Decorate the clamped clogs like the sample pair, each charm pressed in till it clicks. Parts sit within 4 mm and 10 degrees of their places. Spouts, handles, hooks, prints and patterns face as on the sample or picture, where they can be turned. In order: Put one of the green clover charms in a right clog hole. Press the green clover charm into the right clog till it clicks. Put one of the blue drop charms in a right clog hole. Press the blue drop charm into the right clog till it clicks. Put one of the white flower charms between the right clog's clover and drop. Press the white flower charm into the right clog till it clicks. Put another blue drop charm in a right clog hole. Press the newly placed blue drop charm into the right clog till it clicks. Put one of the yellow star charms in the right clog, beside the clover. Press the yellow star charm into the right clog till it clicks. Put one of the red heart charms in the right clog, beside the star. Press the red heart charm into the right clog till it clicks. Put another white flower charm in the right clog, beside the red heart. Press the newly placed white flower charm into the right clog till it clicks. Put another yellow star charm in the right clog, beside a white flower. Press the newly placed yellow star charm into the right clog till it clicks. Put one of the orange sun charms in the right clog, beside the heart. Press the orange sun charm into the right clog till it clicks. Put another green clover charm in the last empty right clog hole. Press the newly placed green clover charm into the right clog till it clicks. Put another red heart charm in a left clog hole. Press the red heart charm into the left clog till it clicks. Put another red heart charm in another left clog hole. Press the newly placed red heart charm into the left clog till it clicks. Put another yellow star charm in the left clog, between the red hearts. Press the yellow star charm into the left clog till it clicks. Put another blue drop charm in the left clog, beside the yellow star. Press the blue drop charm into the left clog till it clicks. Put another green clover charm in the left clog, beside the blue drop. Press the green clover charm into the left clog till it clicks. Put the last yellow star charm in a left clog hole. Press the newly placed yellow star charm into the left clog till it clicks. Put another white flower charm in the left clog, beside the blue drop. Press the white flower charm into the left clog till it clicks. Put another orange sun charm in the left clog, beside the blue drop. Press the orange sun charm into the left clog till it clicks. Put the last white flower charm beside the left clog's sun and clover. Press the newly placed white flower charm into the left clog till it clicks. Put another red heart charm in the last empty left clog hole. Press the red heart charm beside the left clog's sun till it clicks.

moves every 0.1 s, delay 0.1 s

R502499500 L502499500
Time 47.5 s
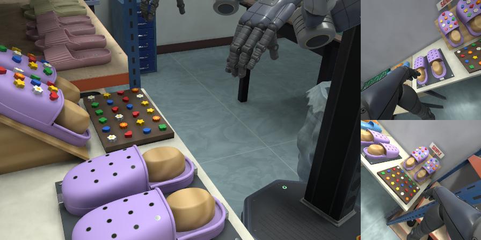C531 R490572523500600500420500440096t515488623i521606624m504606625r487607622l472604602e541575585 L535567418500600500580500560096t515512623i521394624m504394625r487393622l472396602e584568480

hold
Li501500500r500511501l500502501
L501500500i502500500m501500500r500542494l502524507
Li502500500m502500500r502564467l506554496
Lr503552448l507561468
Lr502524456l504538454
Ll502512463
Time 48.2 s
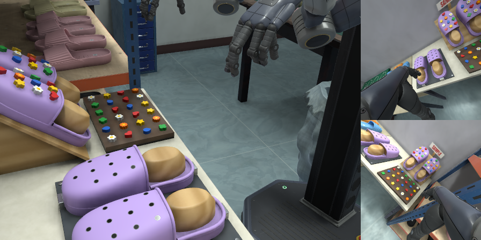C531 R490572523500600500420500440096t515488623i521606624m504606625r487607622l472604602e541575585 L535567418500600500580500560096t515512623i523394624m506394625r490460581l478458587e584568480

Lr500500495l500500483
Lt500499500i501502501m500501500r500499495
R508506502 L500505498t500491501i501512501m500509500
R519517507 L498513495t500489501i500514501m500512500
R529527511 L497520492t500485501i500512500m500512500r500500499
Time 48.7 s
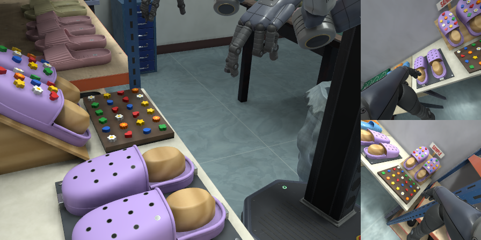C531 R492575524500600500420500440096t515488623i521606624m504606625r487607622l472604602e547579584 L534569417500600500580500560091t515507624i524402626m506399625r490459567l478461560e585570479

R536533512 L496525491t500488500i500510499m500512500
R533529511e555531483 L496521493t500487500i500511500m500512500
R525521508e543523480 L498513495t500487500i500512500m500512500
R519517506e533525463 L499507497t500487500i500513500m500512500
R517516506500500500500e529529439 L499507498t500489500i500512500m500512500
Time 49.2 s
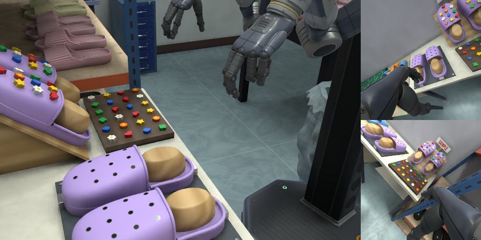C531 R507589530500600500420500440096t515488623i521606624m504606625r487607622l472604602e573596571 L532579414500600500580500560053t515487624i524421625m506418625r490460566l478461560e588574478

R519517506e528525423 L500505498t500491500i500505500m500511500
R522519507e529515416 L501502498t500498500i500504500m500505500
R524521508e528503418 Lt500498500m500503500
R526523508e527493426 Ll501499499
R530528511e529484432 Lt500498500
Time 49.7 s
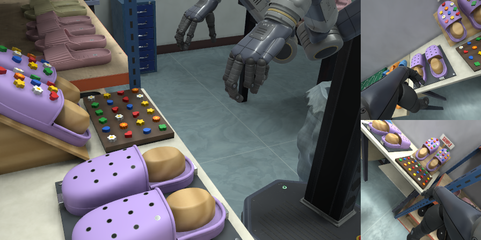C531 R517599533499600499420499440096t515488623i521606624m504606625r487607622l472604602e586602535 L531581413500600500580500560034t515478624i524430625m506429625r490460566l478461560e588575478

R536534513e533477441 Lt500496499i500502499m500502499
R539537513e534475455 Lt500499500i500499500m501500500
R540537514e533476470 Li500499500
R539537515e531478481
R538536515e524481487
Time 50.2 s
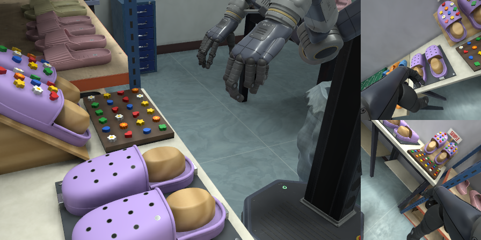C531 R535617539499600499420499440096t515488623i521606624m504606625r487607622l472604602e603591506 L531581413500600500580500560030t515476624i524431625m507431625r490460566l479461559e588575478

R536533514e519485492
R532529513e516489496
R526524510
R520519508
R512510504
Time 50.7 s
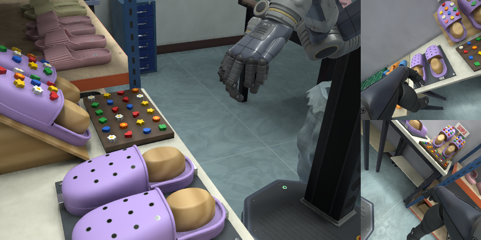C531 R554635546499600500420499440096t515488623i521606624m504606625r487607622l472604602e612583501 L531581413500600500580500560031t515476624i524430625m507430625r490460566l479461559e588575478

R504503501
hold
hold
hold
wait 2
L502499501
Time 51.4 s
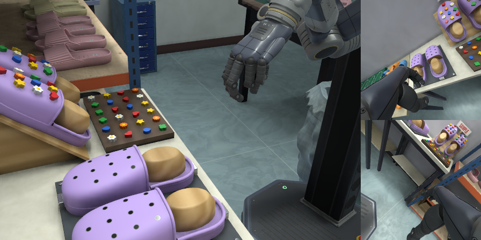C531 R556637547500600500420500440096t515488623i521606624m504606625r487607622l472604602e613583501 L531581413500600500580500560031t515476624i524430625m507430625r490460566l479461559e588575478

hold
hold
hold
R501497500 L501497500
R501490500e499491500 L501490500e499490501
R501483500e499483500 L501483500e500482501
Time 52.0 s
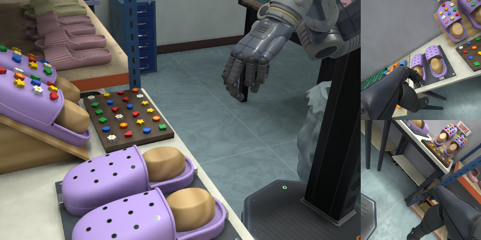C531 R556636547500600500420500440096t515488623i521606624m504606625r487607622l472604602e613583501 L532580413500600500580500560031t515476624i524430625m507430625r490460566l479461559e588575478

R501481501e500479500 L501480500e501479501
R501484501e500482500 L501483501e501483500
R501490500e500490500 L501490501e500490500
hold
hold
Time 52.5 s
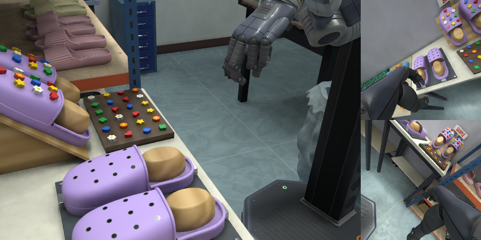C531 R556629547500600500420500440096t515488623i521606624m504606625r487607622l472604602e612574501 L532572413500600500580500560031t515476624i524430625m507430625r490460566l479461559e588566478

L501499500
hold
hold
B502500496
B507501486
B515501472
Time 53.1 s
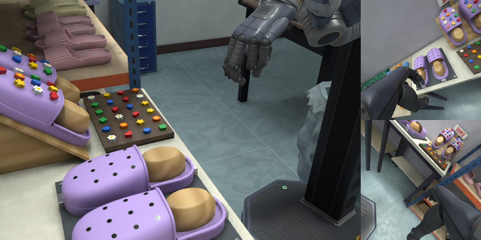C531 R556628547500600500420499441096t515488623i521606624m504606625r487607622l472604602e611574500 L531572414500600500581500559031t515476624i524430625m507430625r490460566l479461559e586566478

B522501458
B528501446
B533501438
B536501432
B537501428
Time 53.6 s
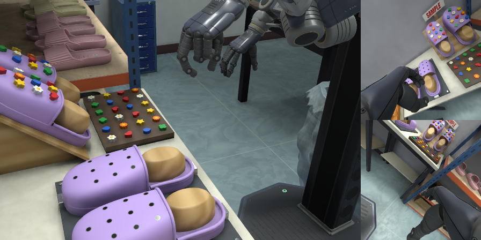C531 R553628551500600500410500457096t515488623i521606624m504606625r487607622l472604602e597574495 L502572425500600500590500543031t515476624i524430625m507430625r490460566l479461559e568566478

B537501428
B536501430
B533501436
B529501444
B524501454
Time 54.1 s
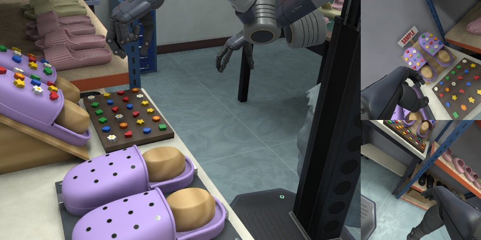C531 R550628558500600500402500482096t515488623i521606624m504606625r487607622l472604602e578574492 L468572450501600500598499518031t515476624i524430625m507430625r490460566l479461559e546566483

B518501466
B510501480
hold
hold
R502499500
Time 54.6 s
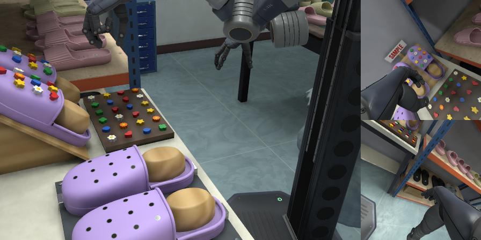C531 R549629561500600500400500491096t515488623i521606624m504606625r487607622l472604602e573574492 L458572460501600500600499509031t515476624i524430625m507430625r490460566l479461559e541566486

hold
hold
hold
hold
hold
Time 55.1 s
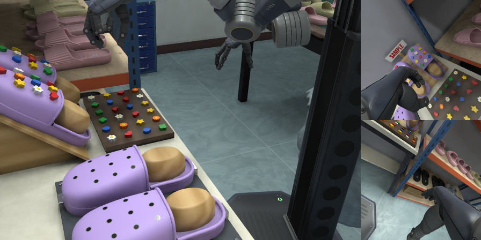C531 R549628561500600500400500491096t515488623i521606624m504606625r487607622l472604602e573574492 L458572460500600500600500509031t515476624i524430625m507430625r490460566l479461559e541566485

hold
Le498506492
Le495514481
L500500499e493517474
Le493516473
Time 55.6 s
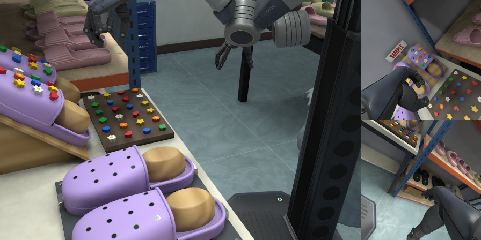C531 R550628561500600500400500491096t515488623i521606624m504606625r487607622l472604602e573574492 L459572460500600500600500509031t515476624i524430625m507430625r490460566l479461559e540569482

Le494514473
Le494512473
Le494510474
Le494509474
Le494507474
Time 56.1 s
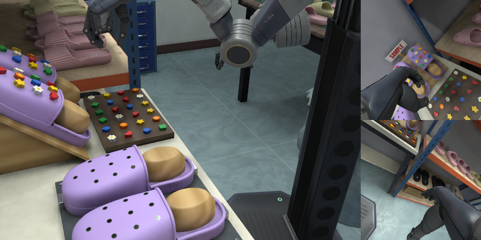C531 R549628561500600500400500491096t515488623i521606624m504606625r487607622l472604602e573574492 L458572460500600499600500509031t515476624i524430625m507430625r490460566l479461559e536577464

Le495505478
hold
hold
hold
L499496502500493500500t500499500i500501500
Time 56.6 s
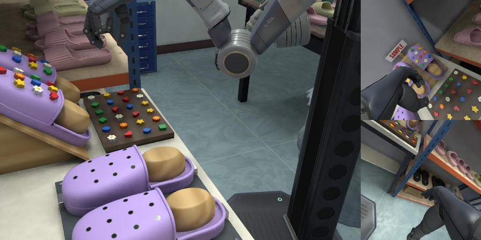C531 R549628561500600500400500491096t515488623i521606624m504606625r487607622l472604602e573574492 L458572460500600500600500509031t515476624i524430625m507430625r490460566l479461559e534579458

L497496504500486500500
L494509507500483501500
L491525509500483501500
L490532510500483500500
L491533509500483500500
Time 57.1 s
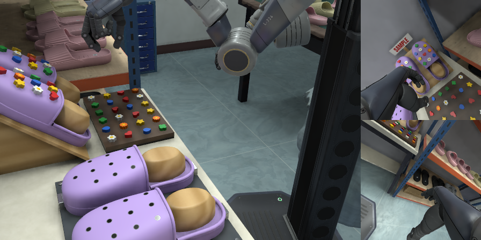C531 R549628561500600500400500491096t515488623i521606624m504606625r487607622l472604602e573574492 L455577462500600500595500532030t515475624i524431625m507430625r490460566l479461559e536579461

L491533509500484500500
L491533509500484501500
L491532509500483501500
L491532509500483500500
L491533509500483500500
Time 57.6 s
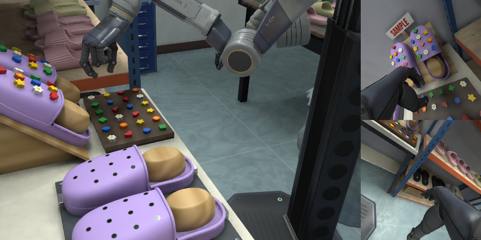C531 R549628561500600500400500491096t515488623i521606624m504606625r487607622l472604602e573574492 L449597468500600500578500563030t515475624i524431625m507430625r490460566l479461559e538579464

L492533508500483501500
L495530505501483501500
L497526503501484501500
L499519501500488500500
L501511500500493500500
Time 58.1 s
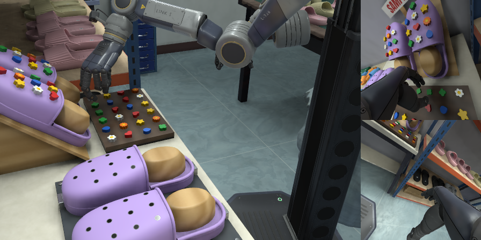C531 R549628561500600500400500491096t515488623i521606624m504606625r487607622l472604602e573574492 L446614471500600500555500583030t515475624i524431625m507430625r490460566l479461559e534575467

L501504500500496500500
hold
hold
hold
L499508498
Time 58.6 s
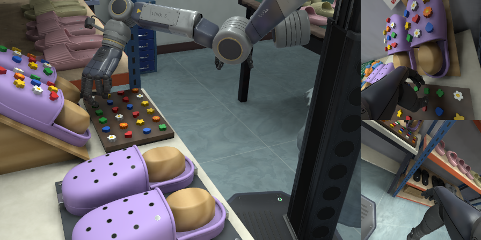C531 R549628561500600500400500491096t515488623i521606624m504606625r487607622l472604602e573574492 L446616472500600500551500586030t515475624i524431625m507430625r490460566l479461559e533574467

L498515496500501500500
L499514497
L500510499
L501505500
hold
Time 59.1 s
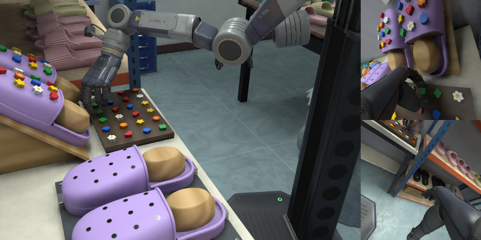C531 R549628561500600500400500491096t515488623i521606624m504606625r487607622l472604602e573574492 L445622471500600500551500586030t515475624i524431625m507430625r490460566l479461559e533574466

L501499500
hold
hold
L501501500
L501502500
hold
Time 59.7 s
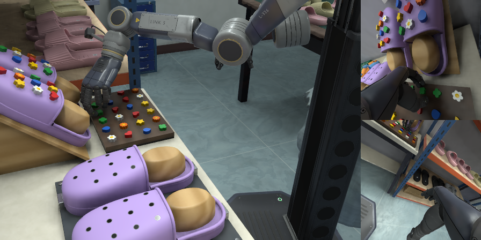C531 R549628561500600500400500491096t515488623i521606624m504606625r487607622l472604602e573574492 L445623471500600500551500586030t515475624i524431625m507430625r490460566l479461559e533574466

hold
hold
L501501499
L501502499
L501502500
hold
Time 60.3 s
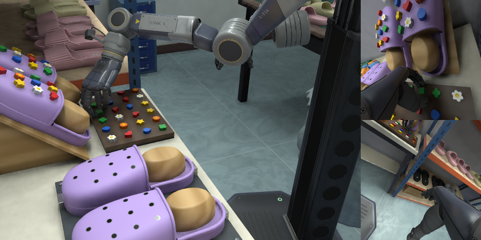C531 R550628561500600500400500491096t515488623i521606624m504606625r487607622l472604602e573574492 L445623471500600500551500586029t515475624i524431625m507430625r490460566l479461559e533574466

hold
L501502500t500501500m499501500
L501503500
L501504500
hold
L502504499500500500500
Lt501501500
hold
L502503500t501497500i500503500m500504500
L502501499500499500500t501496500i500504500m500505500
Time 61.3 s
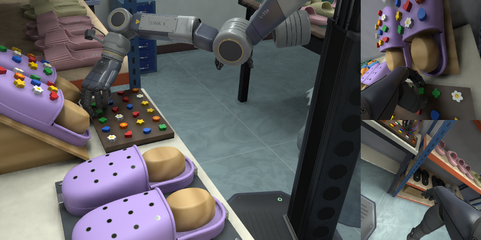C531 R550628561500600500400500491096t515488623i521606624m504606625r487607622l472604602e573574492 L444623471500600500552500586030t514476624i524431625m506431625r490460566l479461559e533574466

L502500498500498500500i500504500
L502500498t501495500i500504500m500505500
Lt500496500i500504500m500499500
Lt500496500i500504500
Lt500496500i500504500
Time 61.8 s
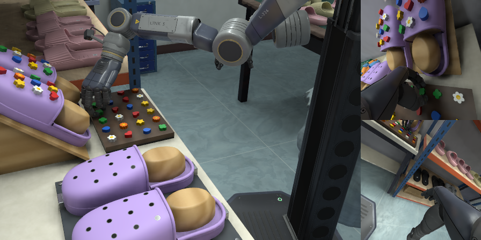C531 R549628561500600500400500491096t515488623i521606624m504606625r487607622l472604602e573574492 L445623470500600500550500587020t515471624i524438625m506435625r490460566l479461559e533574466

L501500499t500496500i500504500
Lt500496500i500501500
Lt500495500i500499500
Lt500494500
Lt500493500
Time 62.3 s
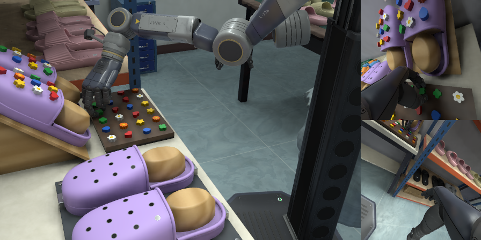C531 R550628561500600500400500491096t515488623i521606624m504606625r487607622l472604602e573574492 L445623470500600500550500587018t515469625i524439626m506433625r490460566l479461559e533574466

Lt500495499i499503500m500502500
Lt500490497i499506499m500505499r500500498l500500499
L500500498t501487495i499508498m500507498r500500497l500500497
L501498499i499506498
L501493499t501490497m500505498r500500497
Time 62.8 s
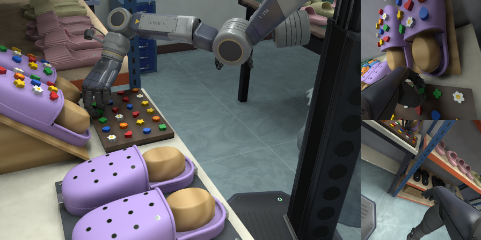C531 R549628561500600500400500491096t515488623i521606624m504606625r487607622l472604602e573574492 L445623470500600500550500587012t515465625i524441626m506435625r490460564l479460557e533574466

L501487500t500492498i499504499r500500497l501499498
L501477499501505500500l501499498
L502468497503511500500m500504499r500500497l500499498
L507466483504513500500l500500498
L513470467504514500500
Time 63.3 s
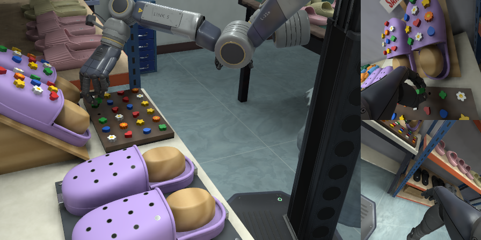C531 R549628561500600500400500491096t515488623i521606624m504606625r487607622l472604602e573574492 L445612469500600503559497581013t515466625i524441626m506435625r490460560l479459554e534576466

L517476457504514501500t500491497i499505498m500505498r500499498l500499498
L519482453504514501500t501490497m500506498
L519486451504514501500t501489497i499506498r500499498
L519487451503514501500r500499498l500500499
L519489451503514501500
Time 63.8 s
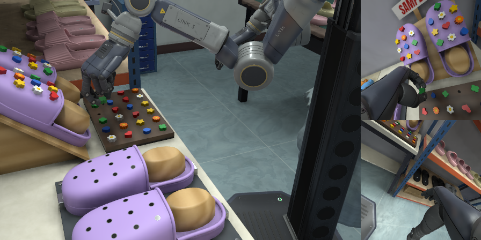C531 R550628561500600500400500491096t515488623i521606624m504606625r487607622l472604602e573574492 L454601445500599511578493562012t515465625i524441625m506435625r490459557l478458552e543585455

L520491451504514501500r500499499
L520492451504514502500
L520493451504514502500
L520495450503514502500
L519496450503514502500
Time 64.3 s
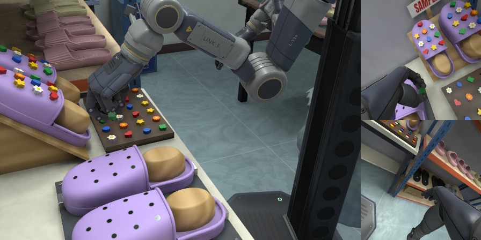C531 R550628561500600500400500491096t515488623i521606624m504606625r487607622l472604602e573574492 L465597418501598518592492539012t515465625i524441625m506435625r490458556l478459551e547588445

L519498451504514502500
L520500452504514503500e484493480
L518505458504513503500
L515512468503513503500
L510515482502511503500
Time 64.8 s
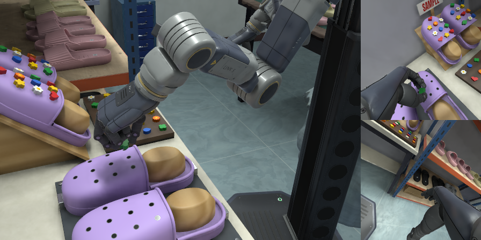C531 R549628561500600500400500491096t515488623i521606624m504606625r487607622l472604602e573575492 L475599391502597526599495511012t515465625i524441625m506435625r490458556l478459551e540585432

L504513496502507502500
L501508503501503501500t501491498i499505499r499499499
L501503503500501500500t501493498i499504499m500505498r499499500
hold
Lr500500501l501500501
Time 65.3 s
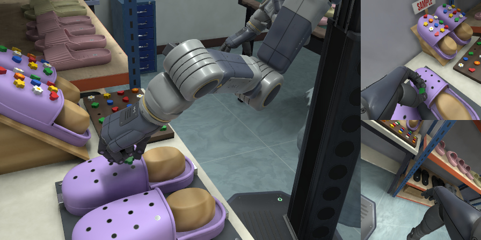C531 R549628561500600500400500491096t515488623i521606624m504606625r487607622l472604602e573574492 L476603390502596528600497504013t515466625i524441626m506435625r490457556l478459551e540585431

hold
hold
hold
L500499502
hold
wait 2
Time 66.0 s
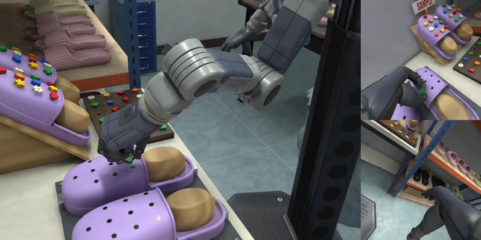C531 R549628561500600500400500491096t515488623i521606624m504606625r487607622l472604602e573574492 L476603390502596528600497504013t515466625i524441626m506436625r490457557l478459552e540585431

L503500498
L505502495500501500500
L504503497
L502503500
L501504502
L501504503
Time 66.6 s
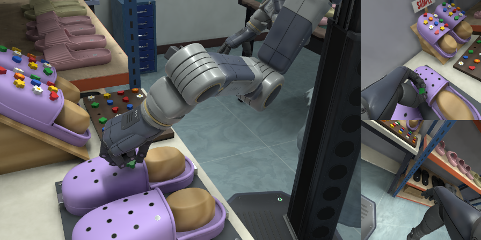C531 R550628561500600500400500491096t515488623i521606624m504606625r487607622l472604602e573574492 L477604389502596528600497503013t516466625i524441626m506436625r490457557l478459552e541586431

L501504502
L501504502
Lt500490497
L501503501500500500500t500489497i500504498
L501503501t500488497i499505498r500500499l500500499
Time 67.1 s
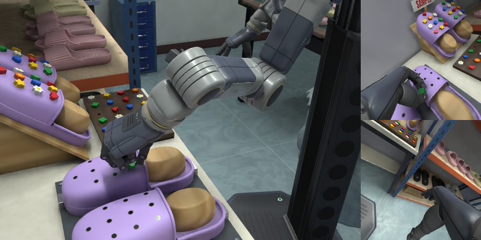C531 R550628561500600500400500491096t515488623i521606624m504606625r487607622l472604602e573574492 L477605390502596528600497503013t516466625i524442626m506436625r490457557l478459552e542586431

Lt500489497
Lt500492498i499503499m500503499
L501504502t500497499i500501500m500501500
L501505502t500501500i500499500m500499500r500500501l500500501
Lt500502500i500498500m500498500
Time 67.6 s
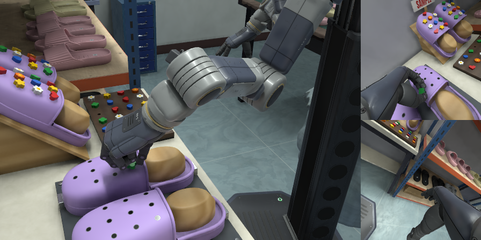C531 R550628561500600500400500491096t515488623i521606624m504606625r487607622l472604602e573574492 L477606390502596527600498503013t516467625i524442625m506436625r490457556l478459551e542586431

Lt500504500i500496500m500497500
Lt500505500i500495500m500496500
Lt500505499i500494500m500496500r500502503l501502502
Lm500499500r500502504l501501503
Li500497500m500502500r500501503l501503504
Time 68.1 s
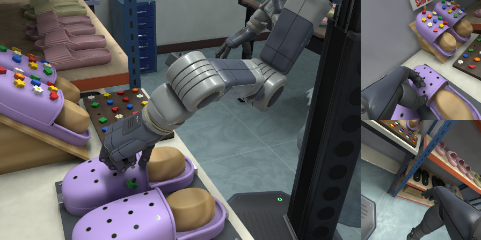C531 R550628561500600500400500491096t515488623i521606624m504606625r487607622l472604602e573574492 L477607390502596528600497503023t515472625i524437625m506431625r490458558l478459552e542586431

Lr500500502l500501505
Lr500500502
Lr500500502
Lr500500502l501500502
L501493501497497503500r500500502l501500501
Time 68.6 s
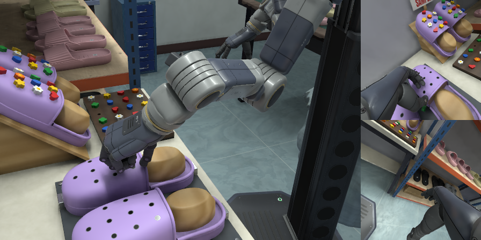C531 R549628561500600500400500491096t515488623i521606624m504606625r487607622l472604602e573574492 L477607390502596528600497503025t515473624i524434625m506433625r490459563l478461559e542586431

L502484501493493508500r500500502
L498482497490491511500r500500502
L491485490490490512500
L485490485491489512500r500501501
L482496483491489513500
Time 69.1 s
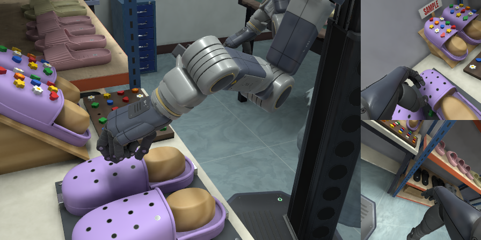C531 R550628561500600500400500491096t515488623i521606624m504606625r487607622l472604602e573574492 L474600386482598512597515517025t515473624i524434625m506433625r490459565l479461560e549590436

L481499482491490513500
L482500481492490514500
L483501483493490514500
L484501485493490514500
L488501489494492512500
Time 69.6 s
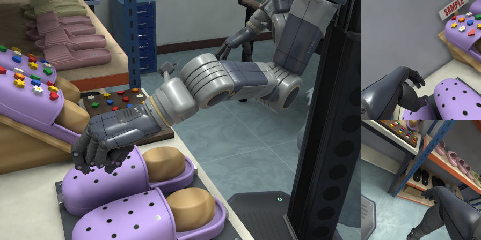C531 R549628561500600500400500491096t515488623i521606624m504606625r487607622l472604602e573574492 L463600376460592495587539530025t515473624i524434625m506433625r490460566l479461560e554591438

L493500493496495509500
L497500496498497505500
hold
hold
hold
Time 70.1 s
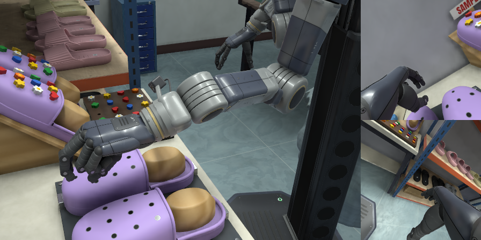C531 R549628561500600500400500491096t515488623i521606624m504606625r487607622l472604602e573574492 L459600372449585485578553534025t515473624i524434625m506433625r490460566l479461560e557592440

Lt500503501i500495501m500499501
Lt499518502i501477500m500487501r500501505l500500502
Lt499540497i499456493m500466498r498488532l500499519
Lt500553486i498451486m499451490r496451548l496476542
Lt498544483i497461483m498451483r495415532l490436537
Lt500526484i498477487r499427510l490420509
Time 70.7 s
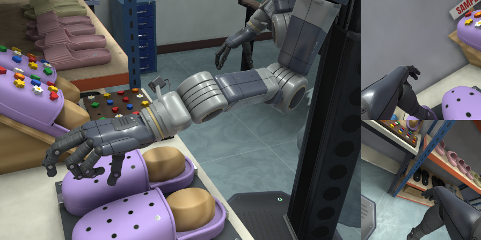C531 R549628561500600500400500491096t515488623i521606624m504606625r487607622l472604602e573574492 L459600372449585485578553534096t515519619i523386617m506392621r487435609l477452593e557592440

Lm499485491r502460493l492439484
Lt501504495r502483492l499471480
Ll501490489
L501505501
L502515502
